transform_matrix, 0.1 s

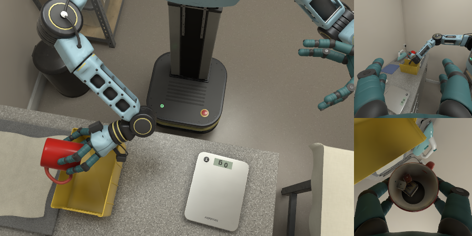R 615 -237 210, 50 -83 -24, 74 27 61, 68, tips 19 -41 131, 19 43 131, -19 41 131, -19 -40 131. L 385 313 432, 36 -93 -7, -93 -35 -5, 112, tips 19 66 131, 19 -66 131, -19 -66 131, -19 66 131. Camera 726 76 1057, -30 -6 -95, -18 98 0
right matrix: 0.441 0.743 0.503 0.615 0.488 0.272 -0.829 -0.237 -0.753 0.612 -0.243 0.210; gripper: 0.068; thumb: 0.019 -0.041 0.131; index: 0.019 0.043 0.131; middle: -0.019 0.041 0.131; ring: -0.019 -0.040 0.131
left matrix: -0.020 -0.934 0.357 0.385 -0.082 -0.354 -0.932 0.313 0.996 -0.048 -0.070 0.432; gripper: 0.112; thumb: 0.019 0.066 0.131; index: 0.019 -0.066 0.131; middle: -0.019 -0.066 0.131; ring: -0.019 0.066 0.131

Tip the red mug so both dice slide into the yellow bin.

right matrix: 0.442 0.742 0.504 0.615 0.487 0.273 -0.830 -0.237 -0.753 0.612 -0.240 0.211; gripper: 0.053; thumb: 0.019 -0.019 0.127; index: 0.020 0.011 0.125; middle: -0.018 0.008 0.124; ring: -0.018 -0.008 0.124
left matrix: -0.021 -0.934 0.357 0.385 -0.083 -0.354 -0.932 0.313 0.996 -0.049 -0.070 0.432
